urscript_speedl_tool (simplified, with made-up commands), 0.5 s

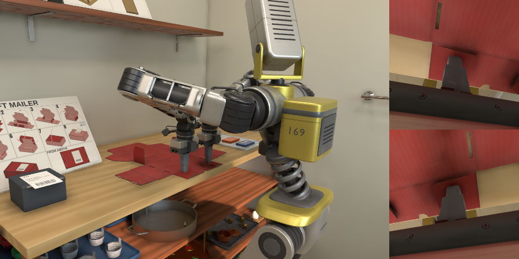R 68 394 1216, 0 100 0, 63 0 78, 0. L -28 394 1097, -1 100 1, 63 0 78, 0. Base. Camera 1274, 1 21 98, 100 -3 0

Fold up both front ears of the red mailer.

right: speedl(in_tool([-0.010, 0.100, -0.159, 0.00, 0.00, 0.00]), a=5)
right: rq_move(255)
left: speedl(in_tool([-0.008, -0.100, -0.159, 0.00, 0.00, 0.00]), a=5)
left: rq_move(255)
set_base([0.000, 0.000, 0.000])
